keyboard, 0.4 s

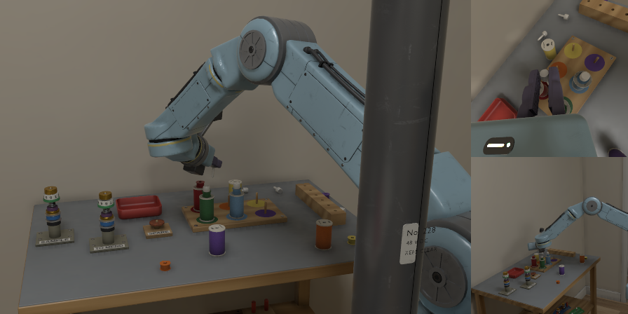R -45 366 1200, 43 50 75, 87 -1 -50, 13. Base. Camera 1297, 0 28 96, 100 0 0

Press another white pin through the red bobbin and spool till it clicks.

> a29 f3 w9 i11 q1 l6 x13
